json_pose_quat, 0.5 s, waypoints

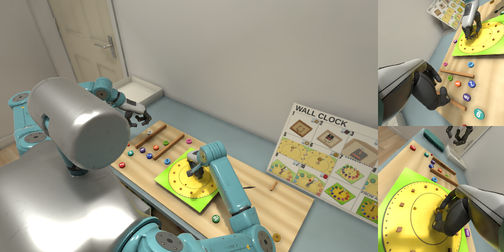R 478 -8 52, 0 0 -100, 42 91 0, 7, tips 17 31 107, 18 61 108, 7 44 68. L 470 287 151, 0 0 -100, -81 58 0, 8, tips 18 -31 107, 18 -63 108, 6 -44 74. Base. Camera -8 -421 801, 58 52 -62, 64 -77 -4
{"right": {"position": [0.478, -0.008, 0.052], "rotation": [0.000, -0.217, -0.976, -0.001], "gripper": 0.007, "thumb": [0.017, 0.031, 0.107], "index": [0.018, 0.061, 0.108], "middle": [0.007, 0.044, 0.068]}, "left": {"position": [0.470, 0.287, 0.151], "rotation": [0.001, -0.459, 0.889, 0.001], "gripper": 0.008, "thumb": [0.018, -0.031, 0.107], "index": [0.018, -0.063, 0.108], "middle": [0.006, -0.044, 0.074]}, "base": [0.000, 0.000, 0.000]}

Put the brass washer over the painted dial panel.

{"right": {"position": [0.478, -0.007, 0.039], "gripper": 0.004, "thumb": [0.018, 0.033, 0.105], "index": [0.019, 0.057, 0.106]}, "base": [-0.001, -0.001, 0.000]}
